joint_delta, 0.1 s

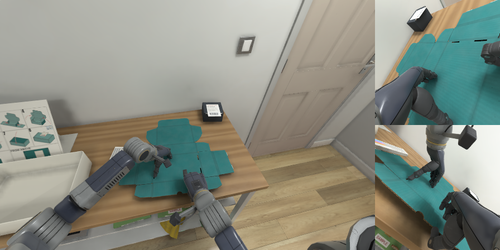R joints 2 -20 -30 115 -25 -44 18, 394 -41 32, 31 6 -95, 93 20 31, 27, tips 16 18 106, 16 77 108, 6 44 74, -10 40 66, -22 39 59. L joints 35 44 -78 87 37 -66 12, 512 66 24, -8 7 -99, -83 55 10, 96, tips 15 12 123, 21 -106 124, 3 -111 125, -13 -107 122, -28 -104 102. Torso joints 592. Base. Camera 111 -8 657, 72 -7 -69, -10 -99 0

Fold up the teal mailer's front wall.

R501507500499504501501498t501501499i500500500m500500500l500500500 L574434462528456582466500t500500500m503506502 B500500500
